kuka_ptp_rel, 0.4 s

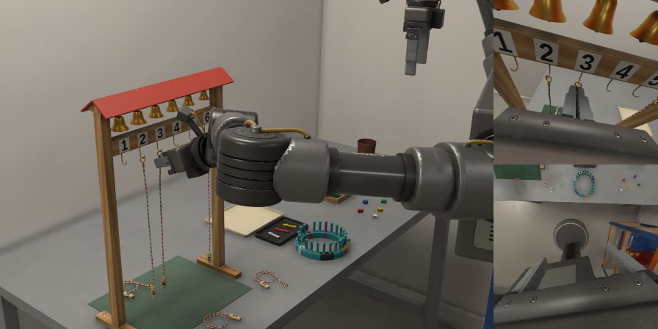R joints 153 26 -87 124 -77 64 -162, 283 -143 538, 0 0 -100, 0 -100 0, 110. L joints 98 35 -100 101 -31 -42 -58, 735 151 347, 89 -24 -39, -26 -97 0, 3. Torso joints 735. Base. Camera 49 1229 835, 39 -85 -36, -91 -42 0

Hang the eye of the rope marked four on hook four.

L: PTP_REL {A1 0.41, A2 0.11, A3 0.29, A4 0.45, A5 -0.89, A6 -0.03, A7 0.66}
L: GRIP(0.0)
